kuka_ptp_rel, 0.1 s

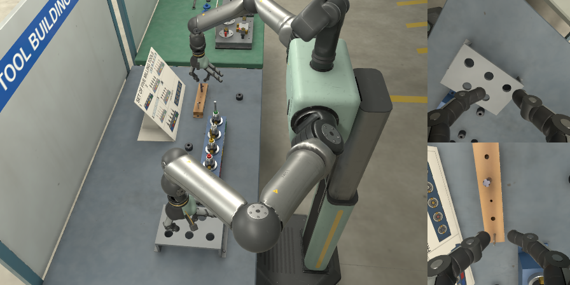R joints 97 64 -124 74 -64 11 -78, 510 -549 166, -1 1 -100, -100 1 1, 20, tips 0 -19 145, 23 102 129, 0 18 146, -23 102 129. L joints 122 63 -123 118 -79 10 -7, 452 349 315, 1 0 -100, 85 52 1, 32, tips 0 26 145, 23 -103 129, 0 -24 146, -23 -102 129. Torso joints 894. Base. Camera 259 891 1346, 9 -65 -75, -99 -9 -5

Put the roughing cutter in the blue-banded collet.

R: PTP_REL {A1 -2.59, A2 -2.01, A3 -0.59, A4 -6.15, A5 1.81, A6 3.03, A7 -2.75}
R: GRIP(20.6)
L: GRIP(32.3)
